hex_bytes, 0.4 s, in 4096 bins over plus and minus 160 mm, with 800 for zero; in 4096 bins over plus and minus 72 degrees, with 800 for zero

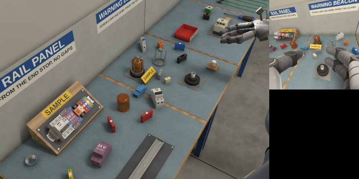R 384 623 944, -89 41 18, 29 24 93, 54, tips 0 -39 176, 15 37 178, -15 37 178. Base. Camera 903, 0 70 71, 100 0 0

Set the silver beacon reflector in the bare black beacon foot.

8037EC7F8800800800A5880080080080080080080080080038DC4A844
